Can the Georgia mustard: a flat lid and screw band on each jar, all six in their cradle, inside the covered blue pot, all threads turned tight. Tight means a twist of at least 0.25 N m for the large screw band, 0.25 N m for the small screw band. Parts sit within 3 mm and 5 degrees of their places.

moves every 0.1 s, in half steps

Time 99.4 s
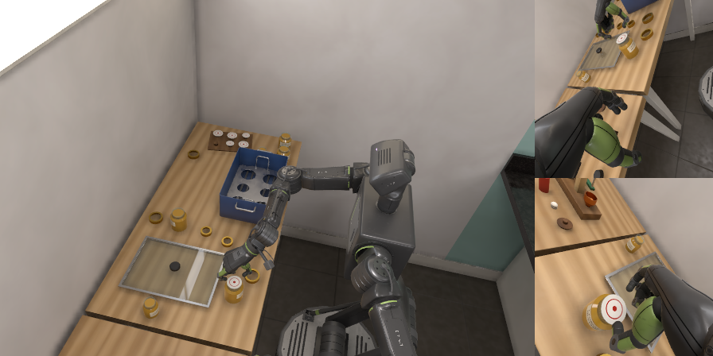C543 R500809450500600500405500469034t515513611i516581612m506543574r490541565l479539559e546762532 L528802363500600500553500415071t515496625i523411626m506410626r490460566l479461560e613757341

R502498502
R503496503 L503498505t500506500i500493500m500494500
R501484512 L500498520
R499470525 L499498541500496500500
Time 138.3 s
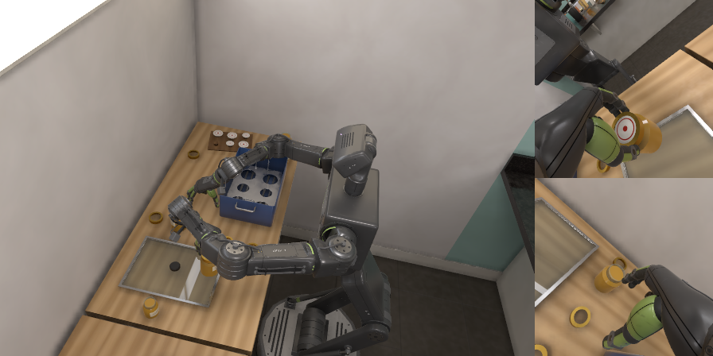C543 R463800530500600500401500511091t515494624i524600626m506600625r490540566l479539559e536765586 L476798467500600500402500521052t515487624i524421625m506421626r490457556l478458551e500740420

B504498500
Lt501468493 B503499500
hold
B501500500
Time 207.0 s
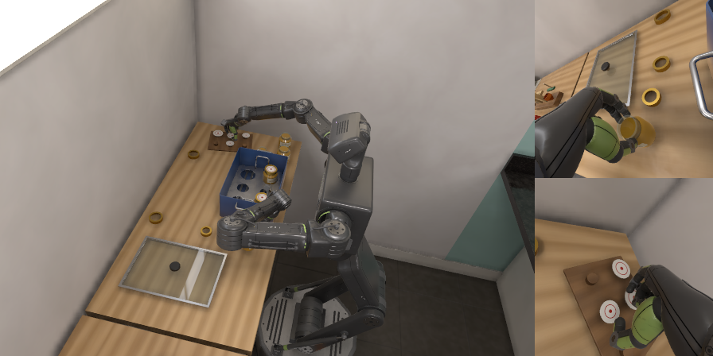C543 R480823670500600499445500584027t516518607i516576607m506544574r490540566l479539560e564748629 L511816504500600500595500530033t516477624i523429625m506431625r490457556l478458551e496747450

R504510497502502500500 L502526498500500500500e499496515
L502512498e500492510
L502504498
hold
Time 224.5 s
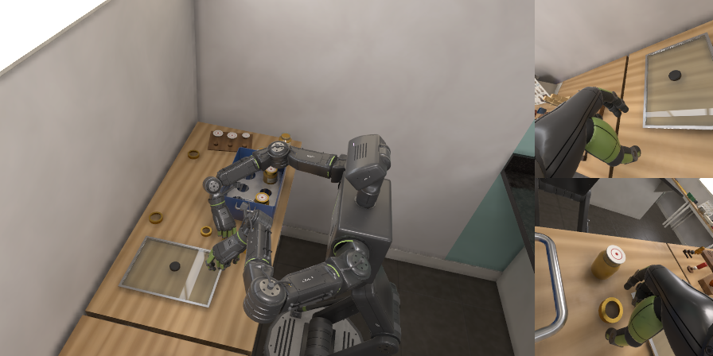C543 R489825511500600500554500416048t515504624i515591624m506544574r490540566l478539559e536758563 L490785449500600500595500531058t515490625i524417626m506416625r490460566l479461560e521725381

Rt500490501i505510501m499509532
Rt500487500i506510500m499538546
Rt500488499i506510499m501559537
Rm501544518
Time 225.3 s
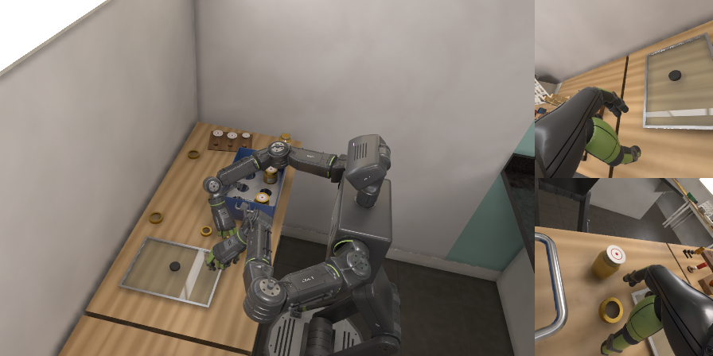C543 R489825511500600500554500416096t515488623i523605625m507605625r490540566l478539559e536758563 L490785449500600500595500531058t515490625i524417626m506416625r490460566l479461560e521725381

Rm500501500
R502504500t500516502i501489501m500488500
R502516500t500517502i501488501
R502528498t500514501i500489500m500488500
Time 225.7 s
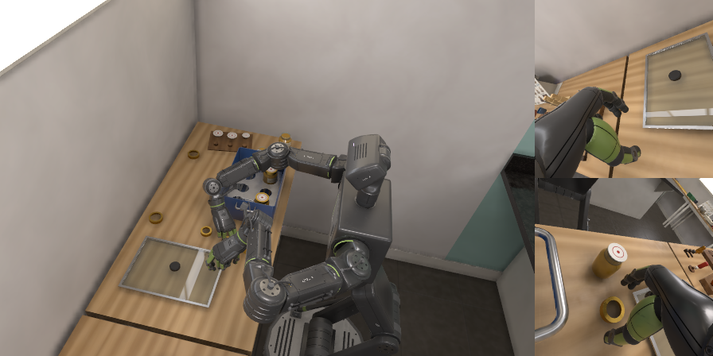C543 R489828511500600500554500416077t515502625i524593626m507595625r490540566l478539559e536759563 L490785449500600500595500531058t515490625i524417626m506416625r490460566l479461560e521725381

R502532500498500500500t500508499i500491499m500489500
R502530500t500505500i500498500m500496500r500500499
R502522500t499502500i500498500m500497500r500499500
R502514500t500508500i500496500m500497500r500500499
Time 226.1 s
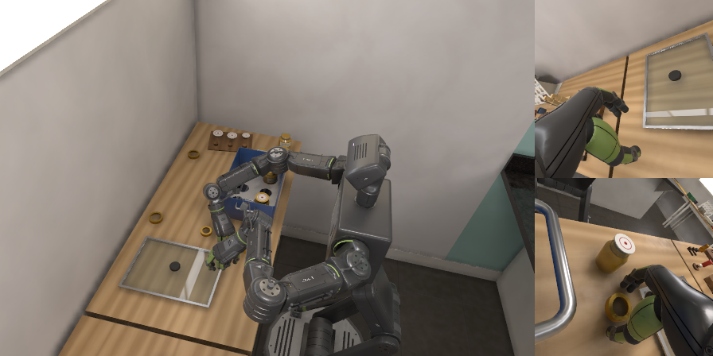C543 R489834511500600499554499416066t515508625i524589626m507588625r490540566l478539559e536763561 L490785449500600500595500531058t515490625i524417626m506416625r490460566l479461560e521725381

Rt501518498i499490500m500492499r500500497l501501498
Rt500501500i500499500m500498500r500501500l501500501
Rt500493500i500502500r500500501
hold
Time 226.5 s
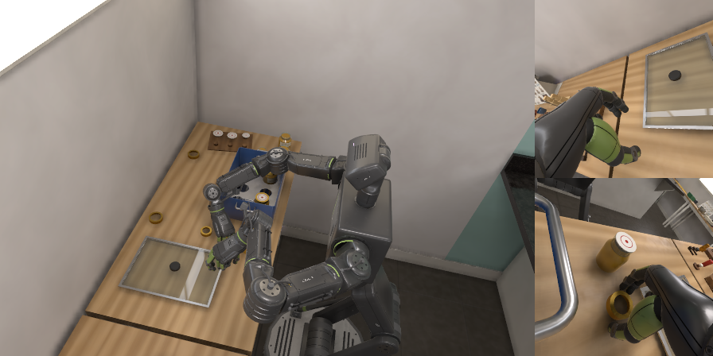C543 R489834511500600499554500416059t515511624i524586626m507585625r490540566l479539560e536764560 L490785449500600500595500531058t515490625i524417626m506416625r490460566l479461560e521725381

Ri500501500
Rt500512500i500489500m500489500 L506504507502500502500t500511500i500489500m501489500
Rt500512500m500488500 L514514520504502501500t500518500i500482500m501483500
Rt500512500i500488500m500488500 L521528532513504505500
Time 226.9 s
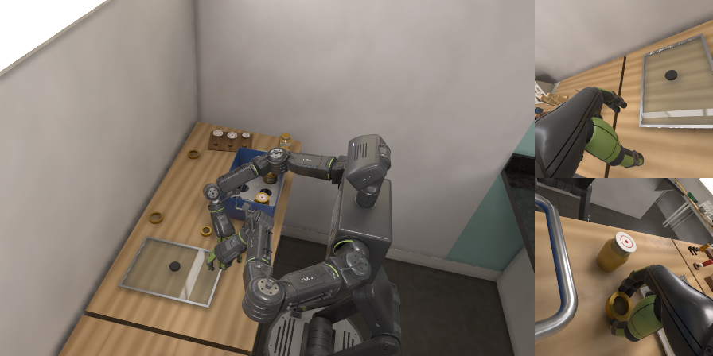C543 R489834511500600500554500416043t515518625i524577626m507576625r490540566l479539560e536764561 L492788452499600503595500530086t515503625i524402626m507403626r490460566l479461560e520726382

Ri500489500m500489500 L527538543529508510500
R504492501t500509498i500496499m500497498r500500499l500500499 L528540545539510510500
R504478499t501522495i499493498m499493497r500500497l500500497 L521536541539510510500
R502458500500498500500t503533491i498490497m499490496e496474503 L512534540538510508500
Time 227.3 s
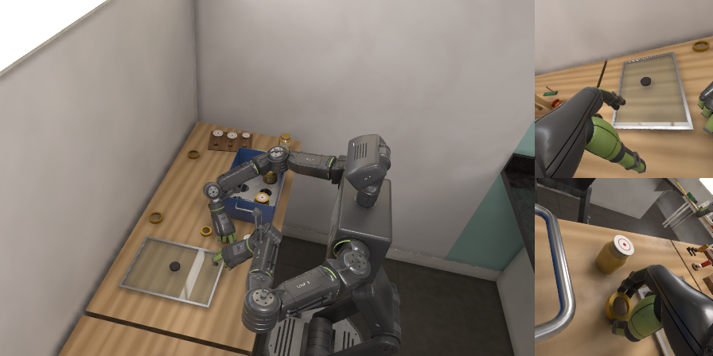C543 R489831511500600500554500416040t515519624i524575625m506575625r490540564l479539558e536763561 L496796462493595529597500523094t515508624i524399626m507399625r490460566l479461560e519734379

R504442499500490500500t503529492i498487497m499488496r500500497l501500497e494464499 L505538546540512508500
R508434498500478500500t503530491i498483496m500484495r500500497l501501497 L506542550545512509500
R512436498500462500500 L517548552549512510500
R519442494500450500500t502529491r500500497l500500498 L531550549551514508500e518582478
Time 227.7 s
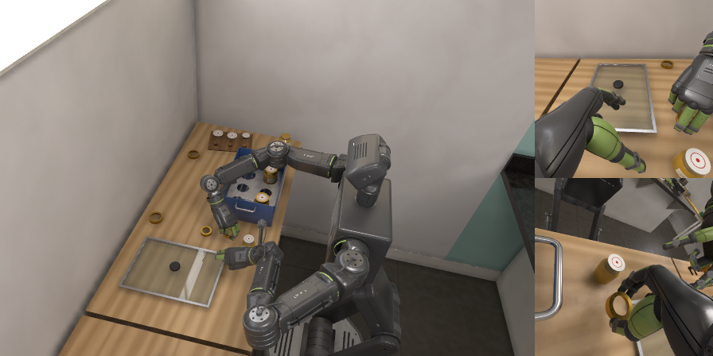C543 R490818511500600499570500429039t516520624i524575625m506574625r490540561l479540555e534755560 L498805474491580560599500514094t515508624i524399626m507399625r490460566l479461560e521748375

R531448490500444500500r500501497l500500498 L545550540548514506500e524582479
R542456485500440500500 L549544531544512505500e528578480
R551470481500440500500r500501497l500501498 L544534526535510503500e530572486
R557484480502442500500 L534532526531508504500e533574491
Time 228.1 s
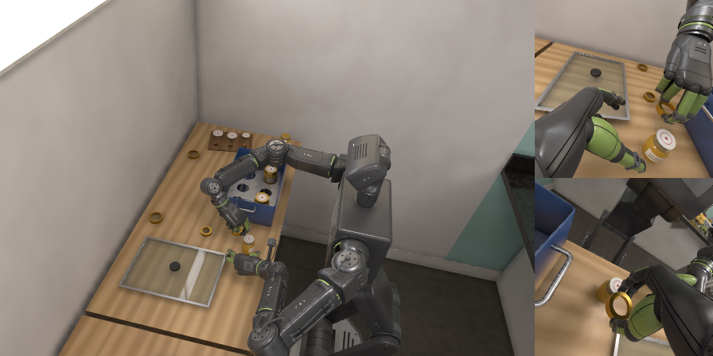C543 R499810507499600499594500466039t516520624i524575625m506574625r490541557l479540552e532750556 L507813481496559581600500506094t515508624i524399626m507399625r490460566l479461560e526765372

R559496480502444500500 L527538533533508503500e538586496
R555502480500448498500r500501499l500501499 L521544534529508502500e541586502
R549504482500454498500 L515540523518504500500e538570504
R544502485500466500500 L509526512508502500500e525542503
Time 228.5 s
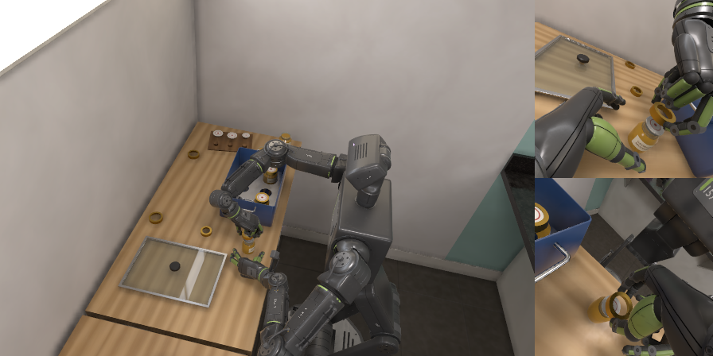C543 R510811502500600500600500502039t516520624i524575625m506574625r490542556l478541551e531749554 L511821487499544590600500501094t515508624i524399626m507399625r490460566l479461560e535782372

R538502488500480500500r499501499 L505512505
R527500492500490500500
R514500497
hold
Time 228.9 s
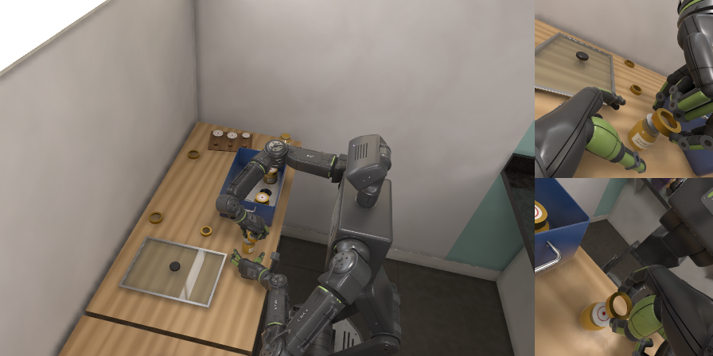C543 R515812501500600500600500509039t516520624i524575625m506574625r490543556l478542551e531749553 L511822487499543590600500501094t515508624i524399626m507399625r490460566l479461560e536784372

R502498502
hold
L502498502
hold
hold
L502498500
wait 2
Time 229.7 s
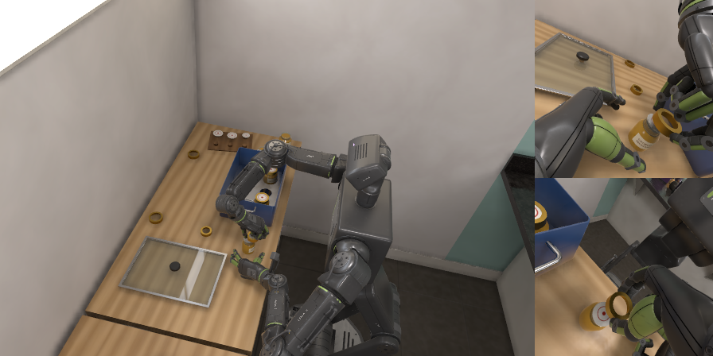C543 R514811501500600500600500509039t516520624i524575625m506574625r490543556l478542551e531749553 L511822487499543590600500501094t515508624i524399626m507399625r490460566l479461560e536784372

hold
L503506514t500496500i500504500m500505500e502516512
L502514528e506534521
L501520543t500496500i500504500m500505500e509550533
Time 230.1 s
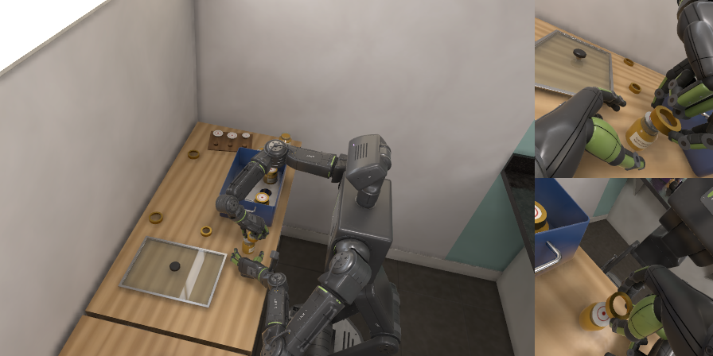C543 R514811501500600500600500509039t516520624i524575625m506574625r490543556l478542551e531749553 L511824491499543590600500501086t515504625i524403626m507404625r490460566l479461560e537787374

L500522551t500496500i500503500m500505500e511556543
L503518553t500496500i500504500e509552545
L502512547t500496500
L501508536t500497500i500501500m500502500
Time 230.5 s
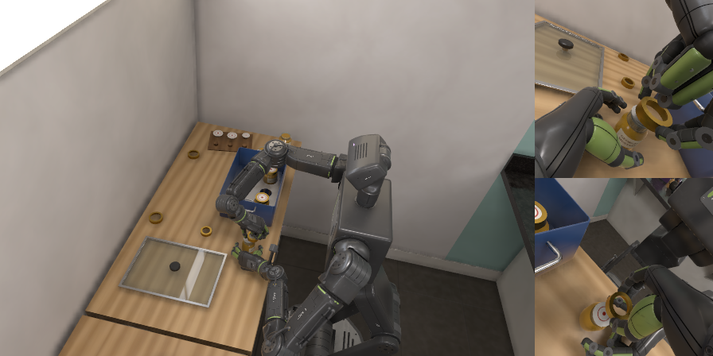C543 R515812501500600500600500509039t516520624i524575625m506574625r490543556l478542551e531749553 L510828501499543590600500501077t515499625i523407626m507408625r490460566l479461560e538797383

L503504526t500489501i500504501m500506500r500500498l500499498
L503500514t500497500i500501500m500502500r499500500l500500499
Lt500502500m500498500r500500501l500500501
Ll500500501
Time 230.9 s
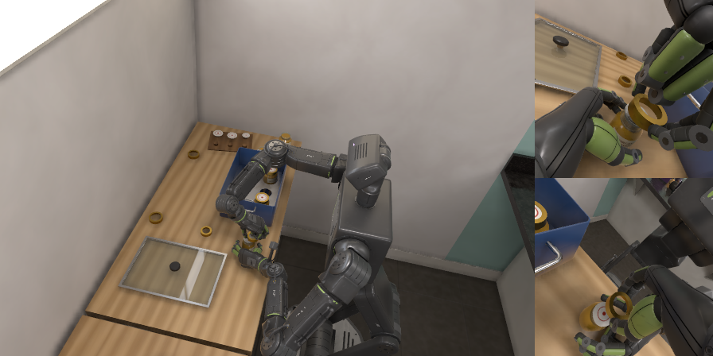C543 R515811501500600500600500509039t516520624i524575625m506574625r490543556l478542551e531749553 L510829504499543590600500501073t515496625i524408626m507409625r490460566l478461559e538799386

hold
hold
Rt501530491r500501500
Lt500491500i500510500m500512500
hold
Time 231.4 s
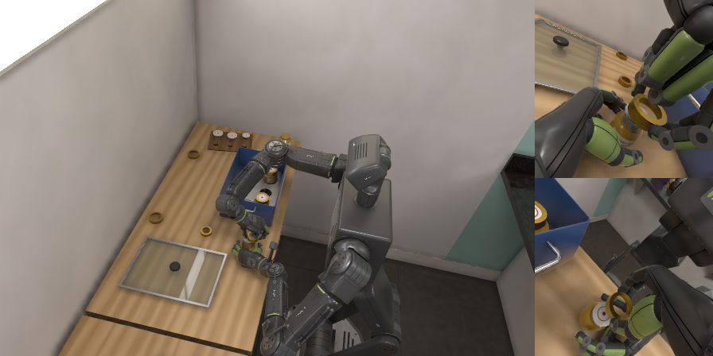C543 R515811501500600500600500509039t515520624i524575625m506574625r490543556l478542551e531749553 L510829503499543590600500501065t515494625i524414626m507414626r490460566l478461559e538799386

Lt500491500i500510500m500512500
Lt500492500i500511500m500512500
Lt500492500i500511500m500512500
Lt500492499i500513499m500499499
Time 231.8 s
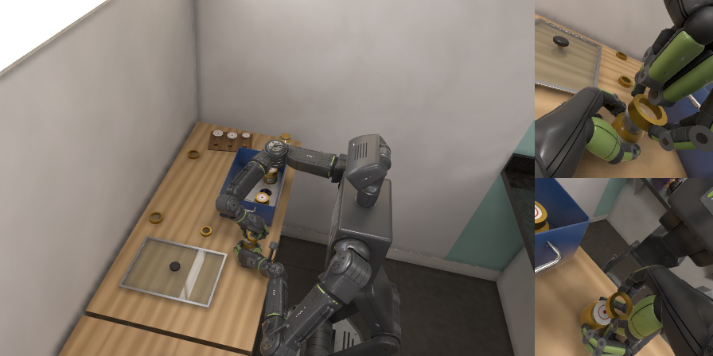C543 R514812501500600500600500509039t514520624i524575625m506574625r490543556l478542551e531749553 L510829503499543590600500501047t515487625i524426626m507425626r490460566l478461559e538799386

Lt500496499i500502499m499503498
Lt501484497i499505498m499508497r500500497l501500498
Lt502473495i498511497m499515496
Lt502471494i499514497m500515496r500500497l501500497
Lt502469493i499516497m500517496r500500497
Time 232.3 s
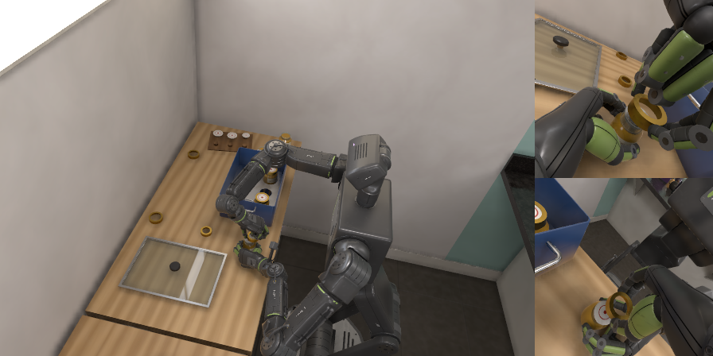C543 R515811501500600500600500509039t514520624i524575625m506574625r490543556l478542551e531749553 L510829504499543590600500501045t516485624i523427625m506425625r490460563l479461557e538799386

Lr500500497l501500498
Lm499517495r500500497l500500498
R500498502 Lr500500497l500500498
R495500507
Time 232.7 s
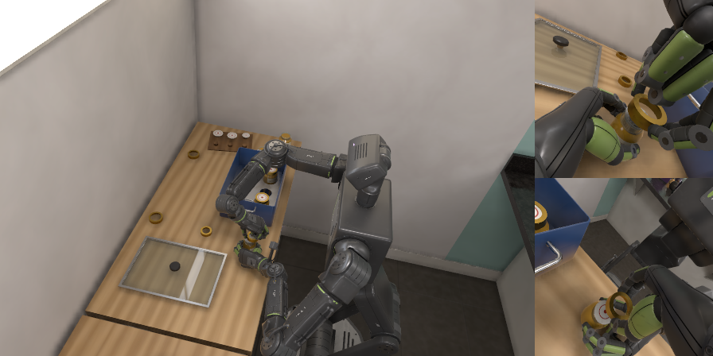C543 R514811501500600500600500509039t514520624i524575625m506574625r490543556l478542551e531749553 L510829504499543590600500501044t516486625i524428625m506426626r490460560l479461555e538799386

R492502510 Lr500499497l500499498
R490502510
R496504509500500508500e502490508
R507508507498500521500 Lr499499499l500499498
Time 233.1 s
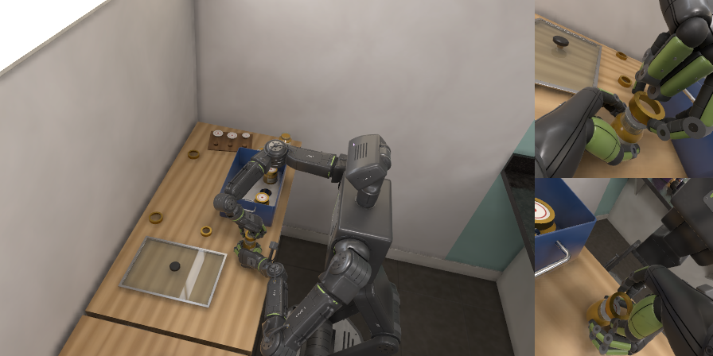C543 R512813503498600500600502509039t514520624i524575625m506574625r490543556l478542551e532749554 L510829504499543590600500501044t516486625i524428625m506426625r491459557l479460553e537799386

R516510507498500529500
R515510503496500531500t503530491
R509512502497500525500 Lr500499499
R502510502
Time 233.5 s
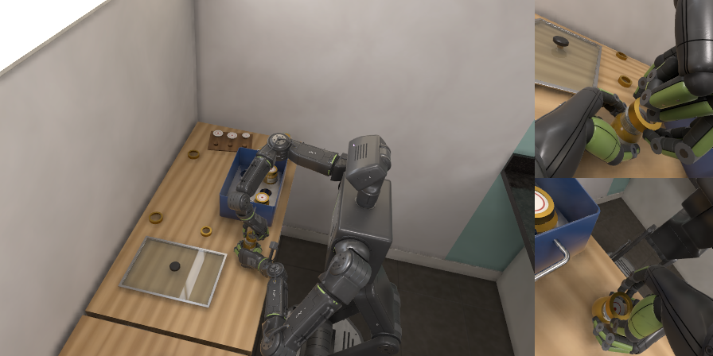C543 R514815503477597498597523509039t515520624i524575625m506574625r490543556l478542551e534746561 L511829504499543590600500501044t516486625i524428625m506426625r490458556l478459551e537800386

R498506500
R491502498
R491500498501500494500
R494502499501500484500
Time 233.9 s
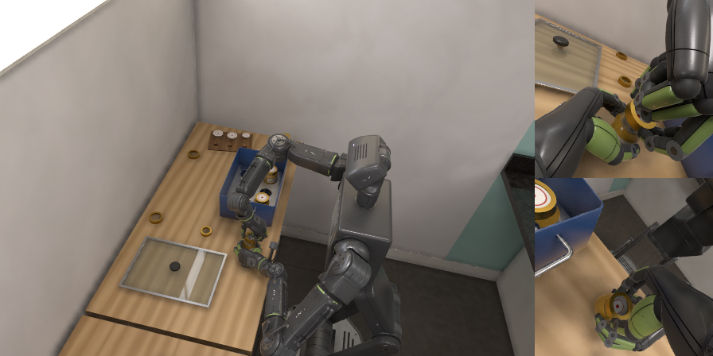C543 R512816503478598498597522509039t515520624i524575625m506574625r490543556l478542551e534747560 L510829504499543590600500501044t516486625i524428625m506426625r490458556l478459551e537800386

R494504499501500477500
R494504499503500475500
R496504501501500477500
R500506500501500484500
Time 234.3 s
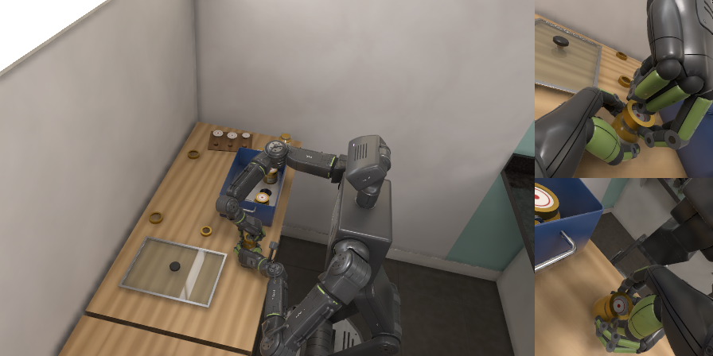C543 R511818503496600499600504509039t515520624i524575625m506574625r490543556l478542551e532751554 L510829503499543590600500501044t516486625i524427626m506426625r490458556l478459551e537800386

R502506500502500491500
R502502502502500498500e496496489
Re500496498
hold
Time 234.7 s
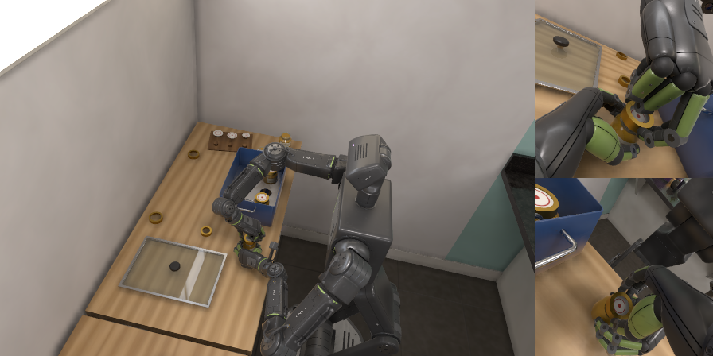C543 R511818503500600500600500509039t515520624i524575625m506574625r490543556l478542551e531752552 L510829503499543590600500501044t515486625i524428626m506426625r490458556l478459551e537799386

hold
R502500502500522500500
R502502502500546500500
R503502504500570502500e518506549
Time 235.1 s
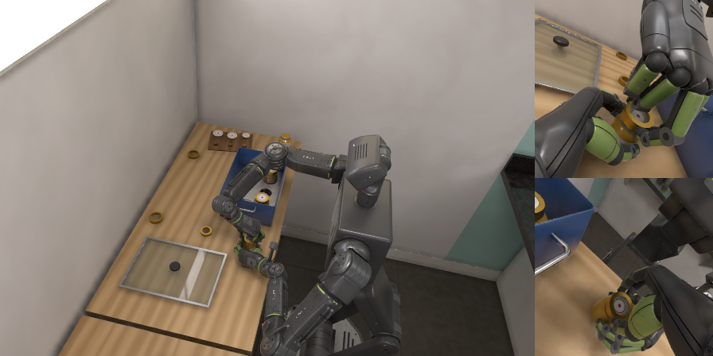C543 R511818503500600500600500493039t514520624i524575625m506574625r490543556l478542551e532753555 L510829503499543590600500501044t515486625i524428626m506426625r490458556l478459551e537799386

R502502502500588502500t504530491i497483496
R502502502500600500500e536504576
R502502502500608500500
R502502502500610500500e552492585
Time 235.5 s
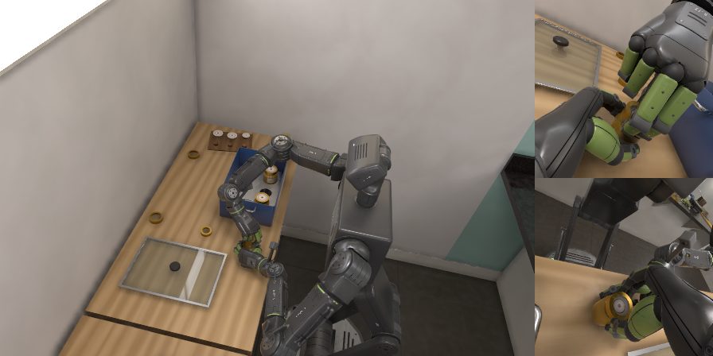C543 R511818503500600500572500430039t515520624i523575625m506574625r490543556l478542551e539753570 L510829503499543590600500501044t515486624i524428626m506426625r490458556l478459551e537799386

R502504502498610502500
R502504502500608502500
R502504502500604500500e543456550 Le500498502
R502504502498584500500
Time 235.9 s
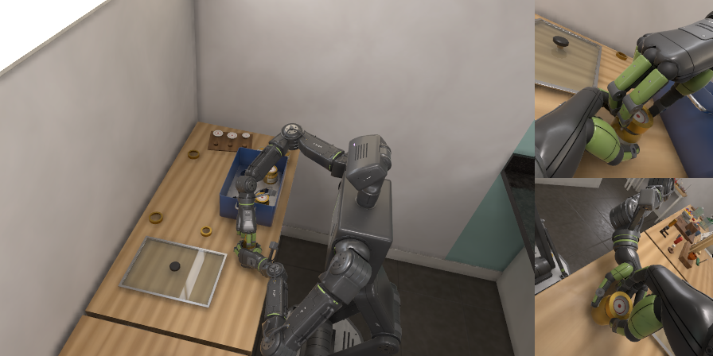C543 R511818503500600501502501400039t515520624i523575625m506574625r490543556l478542551e550747584 L510829504499544590600500501044t515485624i524428626m506426625r490458556l478459551e537799386

R502504502498560502500e515450513
R502504500500548502500
R502504500500546500500
R502504500500546500500m500486496e495448485
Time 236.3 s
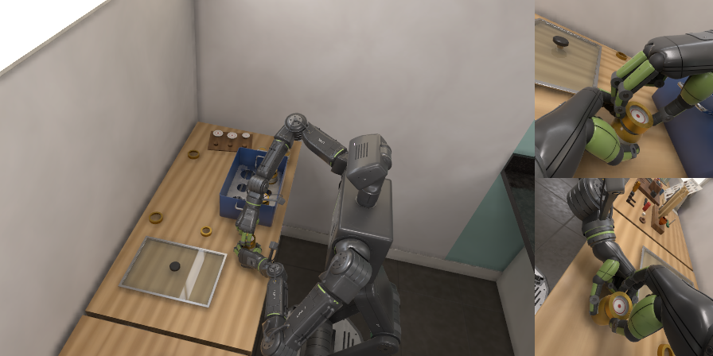C543 R511818503500600500464500407039t516520624i523574625m506573625r490543556l478542551e552737585 L510829504499543590600500501044t515485624i524427626m506426625r490458556l478459551e537799386

R502504502500544500500
R502504500500544500500
R502504500500546500500
R502504502500548500500
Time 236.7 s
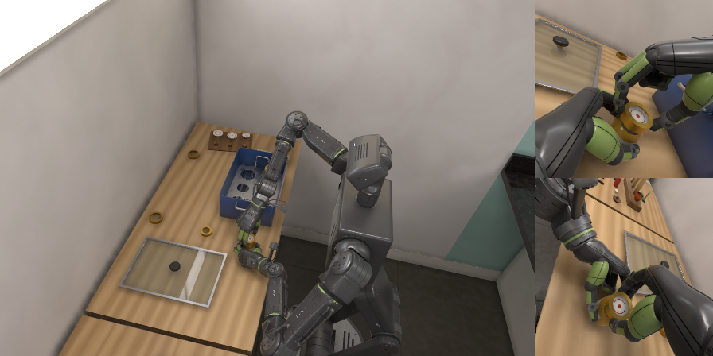C543 R512818503500600500436500423039t516519624i523574625m506573625r490543556l478542551e552737586 L510829504499543590600500501044t515485624i524427626m506426625r490458556l478459551e537799386

R502504500500554500500
R502504500500574500500e486554491
R502504500500594502500
R500504500500606502500e452550447
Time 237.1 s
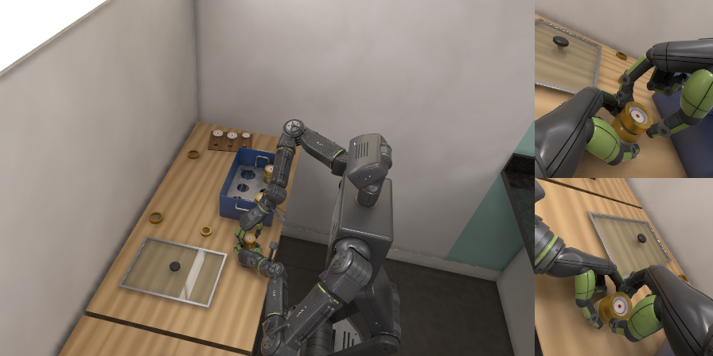C543 R512819503501600500407501465039t516519624i523574625m506573625r490543556l478542551e550747584 L510829504499544590600500501044t515485624i524427626m506426626r490458556l478459551e538799386

R502504498500610502500
R502502498500610502500t501531491i499485497m500488497e441544412
R500502500500610502500e448542409
R502502500500610500500e452512406
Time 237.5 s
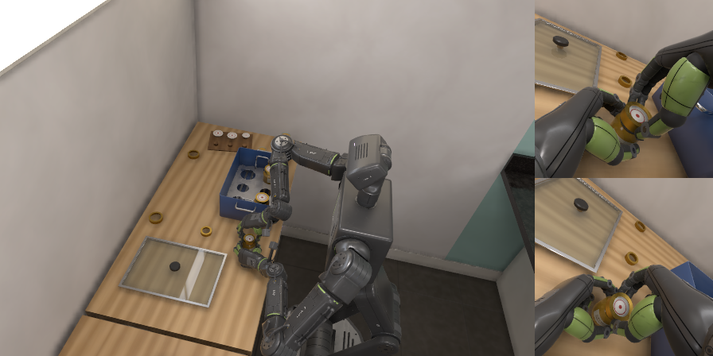C543 R512819503500600499409501542039t513519624i524573625m506573625r490543556l478542551e538756568 L510829504499543590600500501044t515485624i524427626m506426626r490458556l478459551e537799386

R502502500500606500500e455470409
R502502500502596502500t507531491m500487496e465464417
R502502502502582502500e477464437
R502502502500562500500e485468456 Li497516496m500517495r500499500l500499500
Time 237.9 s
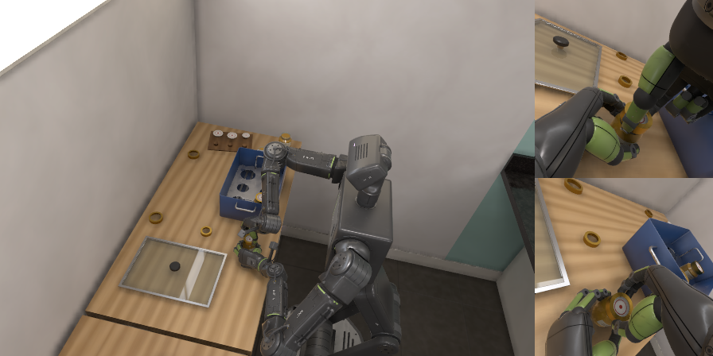C543 R512819503500600500457500590039t512519624i524573625m507573625r490543556l478542551e531750552 L510829503499543590600500501044t515485624i524427626m506426626r490458556l478459551e537799386

R502502502500540500500
R502500502500520500500
Rt508531491
hold
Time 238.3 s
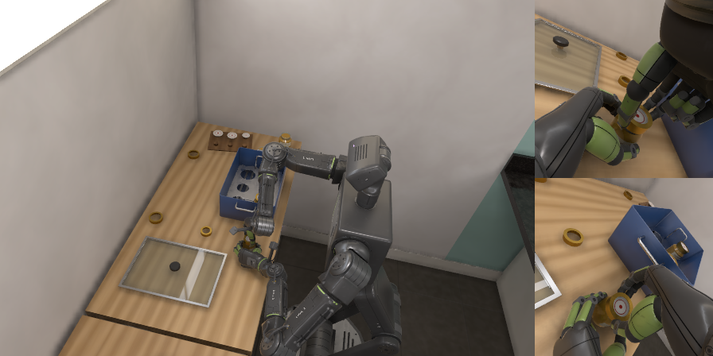C543 R512819503500600500475500597039t513519624i524573625m507573625r490543556l478542551e530748548 L510829503499543590600500501044t515485624i523427626m506426626r490457556l478458551e537800386

hold
Lt501478496i499511498m500512497
Lt500494499i500503499m500504499
Lt500501500i500499500m500499500
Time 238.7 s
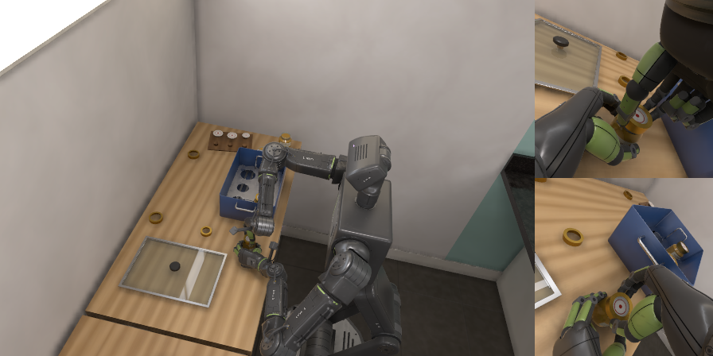C543 R512819503500600500475500597039t515519624i524573625m507573625r490543556l478542551e530748548 L510829503499543590600500501045t515486624i523426626m506425626r490457556l478458551e537800386

Lt500503500i500497500m500497500
R500498502500486500500 L502496502502500500500t500505500i499494500m500494500
R500492502500464500500 L502494502504500499500t500510499i500487499m500488499r500500503l500501501e516506497
R500484502498432500500 L502488500508498500500t500506500m500490499r500501504l501502505e523510493
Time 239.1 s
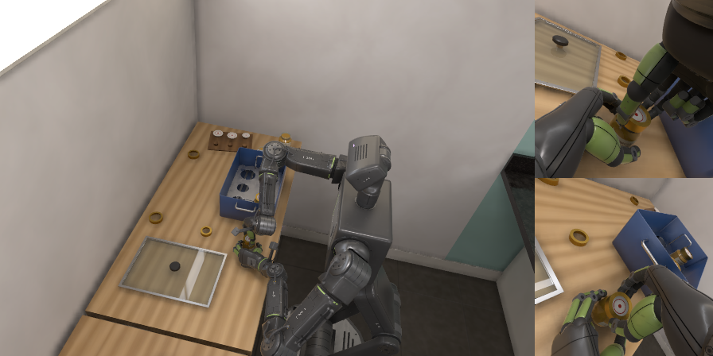C543 R512819503501600500463500593039t518519624i524574625m507573625r490543556l478542551e530747550 L511828504499542591600500501058t515491624i522419626m506418626r490457557l478458551e538800385

R500474502498406500500t502529493i497486497m500488497 L502484498513498501500t500502500i501494500m500495499r500502507l501502506e527512490
R504468501500394500500t501531491i497484496m500487496 L502482498515500501500i501500500m500501500e527514490
R504466501500392502500 L502480498515500501500r500500503l500500503e527516490
R502472502500392500500 L502484498510500500500t500499500m500501500r500500502l500500502e525514495
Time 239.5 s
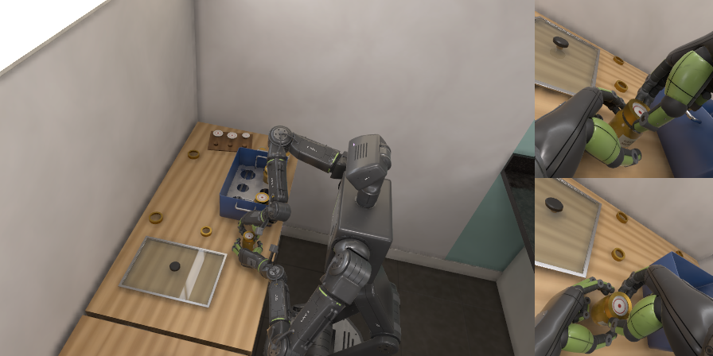C543 R511813503500600500410500544040t518519624i522575625m507573625r490543556l478542551e536736563 L510824503499533594600500501065t515494624i524413625m506413625r490459563l479460557e544803384

R502480502500392500500 L502488500508500500500r500500502e522512497
R500488502500392500500 Le512508500
R502494502500392500500e562474571 Lr500501501l500501501
R502496502500400498500t500531491 Lr500501501
